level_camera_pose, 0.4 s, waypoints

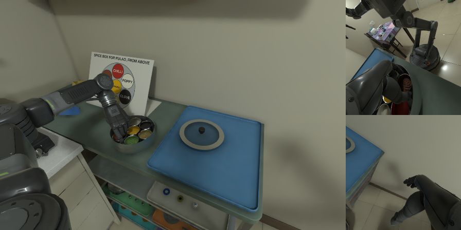R 393 267 121, 0 100 0, 56 0 83, 96, tips 15 -12 123, 21 106 124, 4 106 125, -13 107 122, -28 104 102. L -234 458 465, 1 100 0, -59 0 81, 34, tips 15 -12 125, 15 -77 125, 6 -45 63, -10 -43 56, -22 -41 51. Base. Camera 501, -1 60 80, 100 2 0
R598567280500600500556500583096t500500500i500500500m500500500r500500500l500500500 L442614366501600500441500581034t500500500i500500500m500500500r500500500l500500500 B500500500

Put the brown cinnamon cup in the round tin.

L441612366501600500440500580038t500503500i500497500m500501501l501500500
